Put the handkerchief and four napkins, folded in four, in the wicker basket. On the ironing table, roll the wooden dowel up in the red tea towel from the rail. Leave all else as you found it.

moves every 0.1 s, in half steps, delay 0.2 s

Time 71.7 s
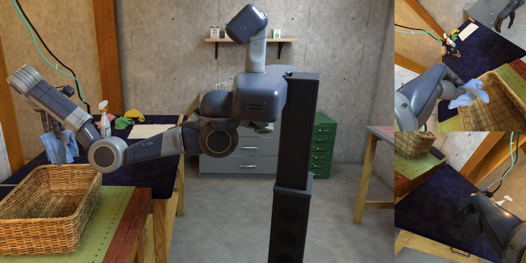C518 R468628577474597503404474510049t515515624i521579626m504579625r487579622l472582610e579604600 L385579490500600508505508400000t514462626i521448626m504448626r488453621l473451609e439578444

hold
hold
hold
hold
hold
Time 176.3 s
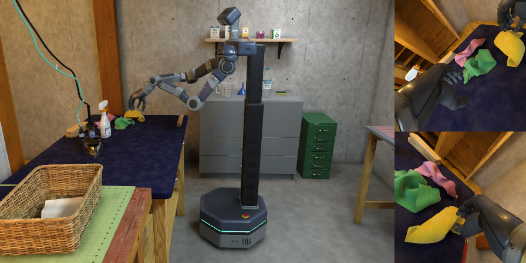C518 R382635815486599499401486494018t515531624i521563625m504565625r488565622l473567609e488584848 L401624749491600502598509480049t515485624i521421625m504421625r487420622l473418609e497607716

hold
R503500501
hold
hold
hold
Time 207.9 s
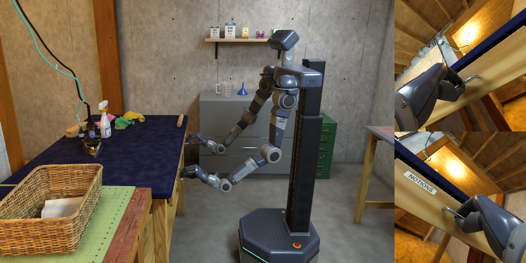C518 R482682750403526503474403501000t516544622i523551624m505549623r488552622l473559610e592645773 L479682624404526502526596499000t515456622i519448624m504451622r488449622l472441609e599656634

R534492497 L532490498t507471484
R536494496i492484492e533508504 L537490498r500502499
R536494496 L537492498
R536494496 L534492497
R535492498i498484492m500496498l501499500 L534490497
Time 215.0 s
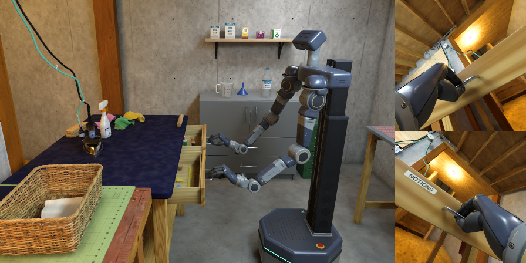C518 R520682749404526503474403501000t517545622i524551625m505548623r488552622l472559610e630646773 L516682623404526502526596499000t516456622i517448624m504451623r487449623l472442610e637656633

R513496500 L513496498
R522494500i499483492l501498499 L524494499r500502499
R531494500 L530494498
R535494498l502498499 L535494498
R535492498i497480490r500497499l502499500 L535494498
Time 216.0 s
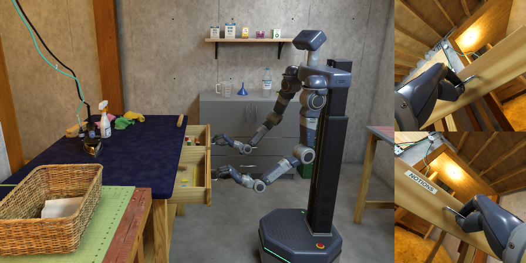C518 R528683748404527503473404500000t516546621i519553625m505548623r487552623l474561610e639647776 L525682622404527502527596498000t516456622i517448624m504451623r487449623l472441610e646657635

R532492498i497480490l501500500 L533494499l500503499
R532492498 L533494499
R532492498i499481491r500496498 L535494498
R534492497i498480490 L535494498l501503499
R534492497r501495498e524500504 L535494498
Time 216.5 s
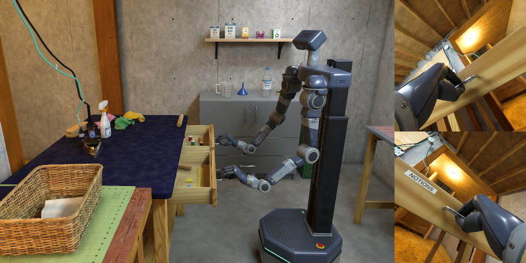C518 R535683748404526503474404500000t517546621i522553625m505548623r488552623l474561609e644646777 L531682622404527502527596498000t516456622i517448624m504451623r487449623l471442610e651657636

R534492497t508532479l499500500e523500502 L535494498t507467479
R532492498l498500500e520498504 L535494498
R532492498i499481491r500496498 L535494498l501502500
R534490497l500498499 L532494498
R534490497t507532480m500497499 L532492498
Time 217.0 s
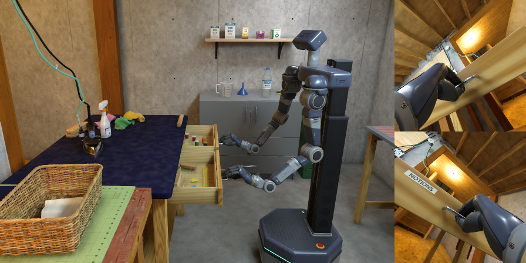C518 R541683748404527503473404500000t517546621i521553625m505548623r488551623l473561609e649646779 L538682622404527503527596498000t516456622i517448624m504451623r487449623l472442610e657656637

R532490498i501483492r501495498l501498500 L535492498l500503499
R532490498l501499500 L535492498i503517493
R533490499i502484493m500497498 L535492498
R535490498r501496498 L535492498l501503499
R534490497i501483492l501499500 L535492498i503517492
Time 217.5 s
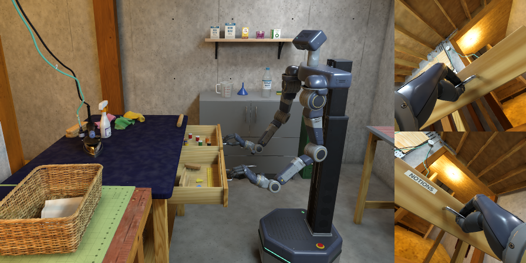C518 R548683748404527503473404500000t517546621i517554625m504548623r488551623l473560609e652644781 L544682622404527503527596498000t516456622i517447625m504451623r487449623l471442610e662655639

R532490498i498480490 L534492497
R531490496t502526486i496482491m501495497r500493497l499499500e516498501 L528492497t503472486r501507497l501504499
Ri495482492 Lt503472485
Ri498481491
Rr501492496l500498499 Lr501505497
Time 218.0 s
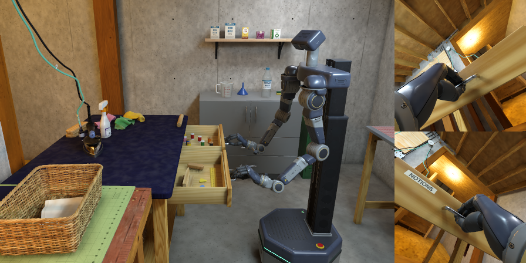C518 R551683748404527503473404500000t517546622i521554625m505550624r487553623l473561609e654644782 L547682621404527503527596498000t517456622i522448625m504451623r487449623l472442610e665654639

Rt503527485
R526490498r502491496 L524494499
R524490499 L522494500r501506497
R521490498 L520494499
R517490498 L515494499
R511492499 L509494500
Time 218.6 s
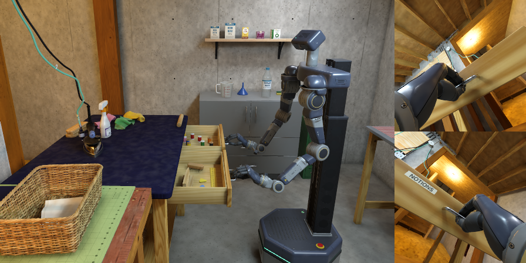C518 R551682748404527503473404500000t516545622i518554625m505549624r487552623l472560609e654644782 L547682622404527503527596498000t517456623i522448625m504451623r487449623l472442610e665655639

R504492500 L503494501
R497492499 L494494501
R488492499r501494497 L485494501m500504498
R479492499 L478494500l501503499
R475494499 L473494500r501502499
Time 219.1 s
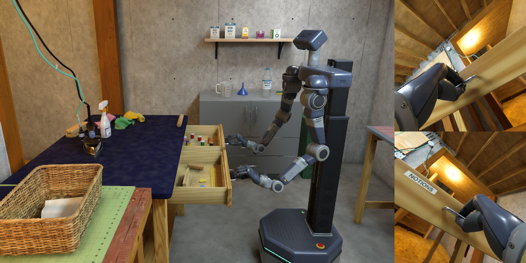C518 R550682748404526503474404500000t516544622i518553625m505548623r488549622l473559609e653645781 L546682622404526503526596498000t516456622i522449624m504452623r487452621l472443610e662655639

R471494501t504528485 L469494500l500501500
R467494501e486508489 L464494500
R464494500 L462494501
R464494500 L462494501l500501500
R466492499 L464494500
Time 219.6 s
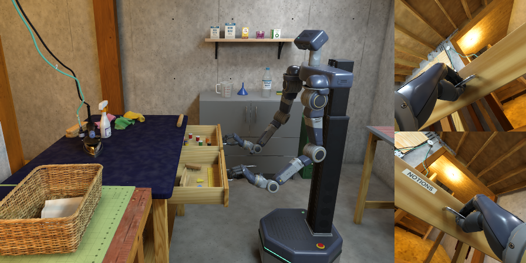C518 R542682748403526503474403500000t516545622i518553625m505548623r488545620l473559608e648646778 L539682622403526503526597499000t515455622i522449624m504452623r488455620l473446609e656656637

R466492499 L464494500
R467492501 L464494500l500501500
R467492501 L464494500
R469492500 L467494501
R469492500 L467492501l500501500
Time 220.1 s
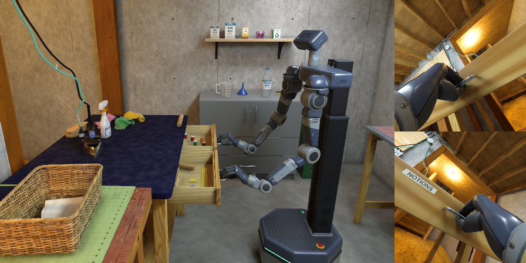C518 R534682748403526503474403501000t515545622i518553625m505548623r488545620l473559608e643647776 L530682622403526502526597499000t515455622i522449624m504452623r488455620l472447609e649657636

R471492501 L469492500
R473492500 L473494500
R476492501 L476492501l501501500
R479492499 L478492500
R482492500 L480492501
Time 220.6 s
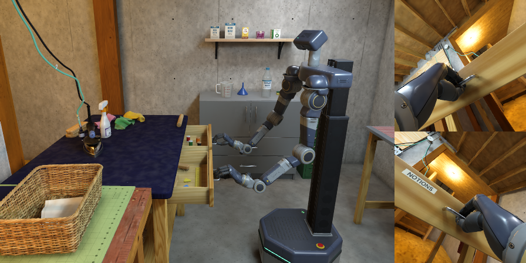C518 R527682749403526503474403501000t515545622i518553625m505548623r488545620l473559608e636647774 L523682622403526502526597499000t515455622i522449624m504452623r488455620l472448609e642657634

R484492499 L484492499l500501499
R488492499 L488494499
R493492499 L491494500
hold
R496492500
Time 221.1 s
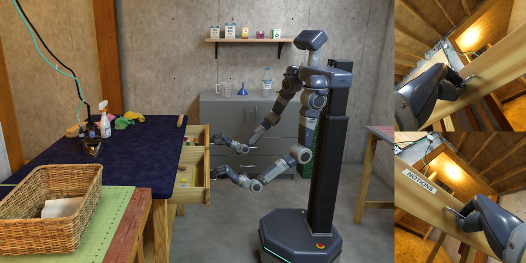C518 R523682749403526503474403501000t515545622i518553625m505548623r488545620l473559608e632646773 L519682622403526503526597499000t515455622i522449624m504452623r488455620l473448609e638656634

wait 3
R497492499 L497492499
R502492499 L500492500 B502500500
R506492499 L504494500 B504500500
R508492498 L508494498 B506500500
R511492499e516504501 L511492499 B507500500
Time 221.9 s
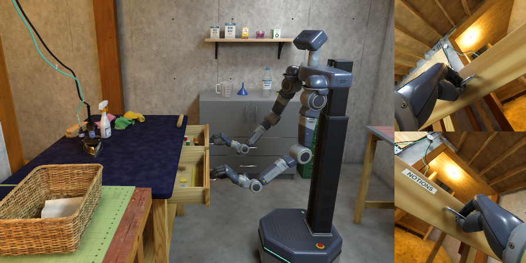C518 R523682749403526503474403501000t515545622i518553625m505548623r488545620l473559608e632646774 L519682623403526502526597499000t515455622i522449624m504452623r488455620l472448609e638656634

R515492499 L513492498 B508500500
R517492498 L517494498 B510500500
R520492499 L520494499 B511500500
R521492498 L521492498 B512500500
R524492499 L523492497 B513500500
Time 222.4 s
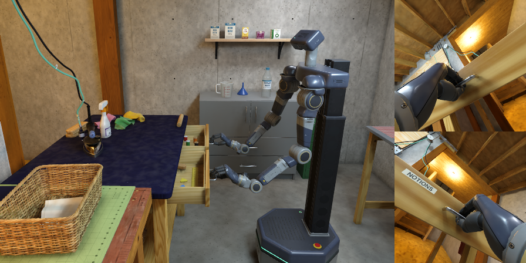C518 R523682749403526503474403501000t515545622i518553625m505548623r488545620l473559608e633647774 L519682623403526502526597499000t515455622i522449624m504452623r488455620l472448609e638657635

R526492498 L526494498 B514500500
R528492497 L526494498 B515500500
R529492499 L528492497 B515500500
R530492498 L528492497 B515500500
R530492498 L530494498 B516500500
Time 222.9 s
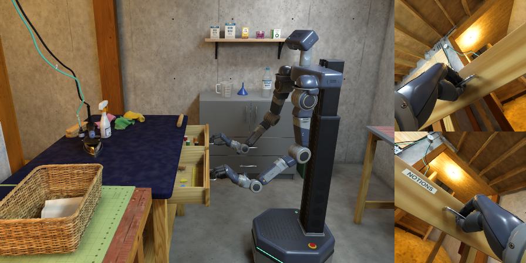C518 R523682749403526503474403501000t515545622i518553625m505548623r488545620l473559608e631647777 L519682623404526503526596499000t515455622i522449624m504452623r488455620l472448609e638657637

R530492498 L530494498 B516500500
R530492498 L530492498 B516500500
R530492498e524496508 L530492497 B516500500
R530492497e523496506 L528494497 B515500500
R528492497e520494508 L528494497 B515500500
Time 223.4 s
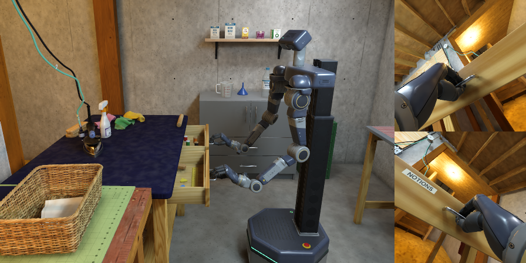C518 R523682749403526503474403500000t515545622i518553625m505548623r488545620l473559608e629646779 L519682623404526503526596499000t515455622i522449624m504452623r488455620l472448609e636656639

R526492498 L526492498 B514500500
R523492497 L523494497 B513500500
R521492498 L521494498 B512500500
R521492498 L519494497 B511500500
R517492498 L517492498 B510500500
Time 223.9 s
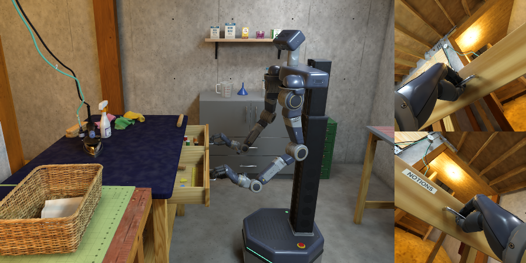C518 R522682749403526503474403500000t515545622i518553625m505548623r488545620l473559608e625644782 L519682623404526503526597499000t515455622i522449624m504452623r488455620l472448609e634655640

R514492497 L514492497 B508500500
R513492498 L511494499 B507500500
R510492497 L508494498 B505500500
R506492499 L505494497 B504500500
hold
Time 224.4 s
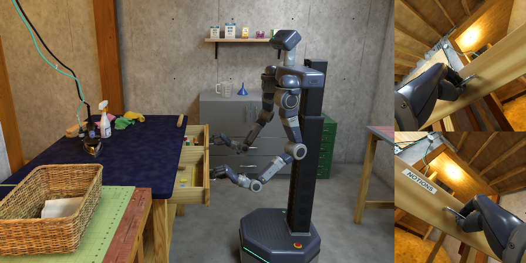C518 R522682749403526503474403500000t516545622i518553625m505548623r488545620l473559608e623643783 L518682623403526502526597499000t515455622i522449624m504452623r488455620l472448608e633654641

hold
R499492498
hold
hold
R502498499500500500500 L500498500500500500500
R499498498e489498505
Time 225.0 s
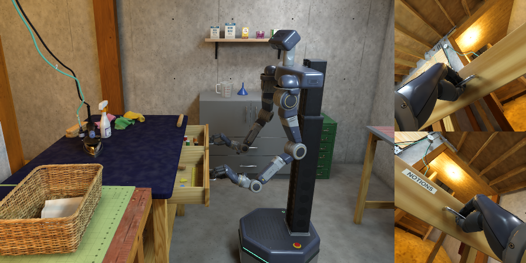C518 R522682749403526503474403500000t516545622i518553625m505548623r488545620l473559608e622643783 L518682623403526503526597499000t515455622i522449624m504452623r488455620l472448608e633654641

R495498498e483494511 L496498500
R491496500e484496508 L491498500
R487498500e488498504 L487498500
R482498500 L482498500
R479498499 L478498500
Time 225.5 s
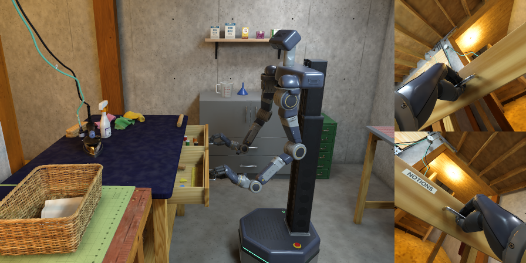C518 R521682749403525503475403500000t516545622i518553625m505548623r488545620l473559608e619643784 L518682623403525503525597498000t515455622i522449624m504452623r488455620l472448609e632654641

R478498500 L475498499
R475498499 L473498500
R473498500 L471498501
R470498499 L469498500
R469498500 L469498500
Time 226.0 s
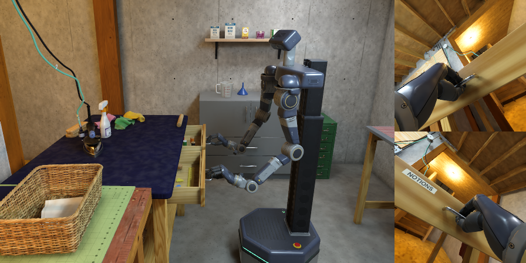C518 R516682749403525503475403500000t516545622i518553625m505548623r488545620l473559608e616644783 L513682623403525503525597498000t515455622i522449624m504452623r488455620l472448609e629655640

R467498501 L467498501
R467498501 L467498501
R464498500e485506487 L464498500
R464498500e485506487 L462498501
R464498500e479504490 L462498501
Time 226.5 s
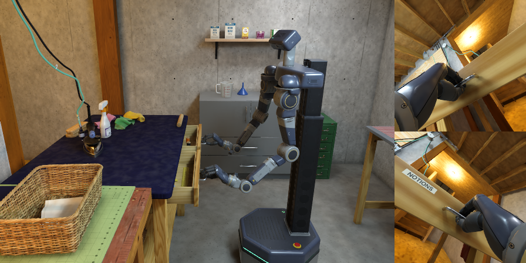C518 R508682749403525503475403500000t516545622i518553625m505548623r488545620l473559608e612645781 L505682623403525503525597498000t515455622i522449624m504452623r488455620l472448609e623656639

R462498501e476504492 L462498501
R462498501 L462498501
R462498501 L462498501
R464498500 L462498501
R465498502 L462498501
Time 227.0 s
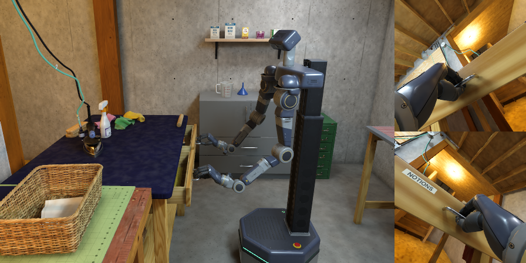C518 R498682749403525503475403500000t516545622i518553625m505548623r488545620l473559608e605646778 L495682623403525503525597498000t515455622i522449624m504452623r488455620l472448609e613657637

R465498502 L464498500
R465498502 L465498502
R467498501 L467496501
R469498500 L467496501
R471498501 L470496502
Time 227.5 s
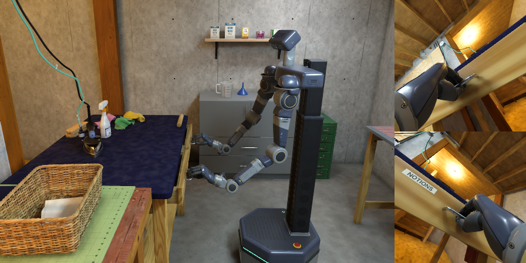C518 R490682750403525503475403501000t516545622i518553625m505548623r488545620l473559608e597646775 L486682623403525503525597498000t515455622i522449624m504452623r488455620l472448609e605656635

R471498501 L471496501
R474498502 L473496500
R476498501 L476496501
R478498500 L479496502
R482498500 L482496500
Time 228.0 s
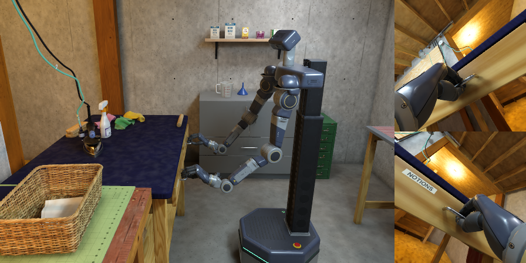C518 R483682750403525503475403501000t516545622i518553625m505548623r488545620l473559608e591645773 L479682624403526503525597498000t515455622i522449624m504452623r488455620l472448609e598655634

R485498501 L485496501
R487498500 L487496500
R489498501 L489496501
L491496500
hold
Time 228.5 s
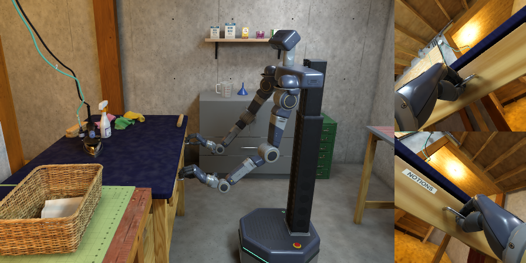C518 R480682750403525503475403501000t516545622i518553625m505548623r488545620l473559608e588644772 L476682624403526503526597498000t515455622i522449624m504452623r488455620l472448609e595655633

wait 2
R494498501 L494496501
R491498500 L491496500
R489498501 L489498501
R487498502 L489498501
R487498502 L489496501
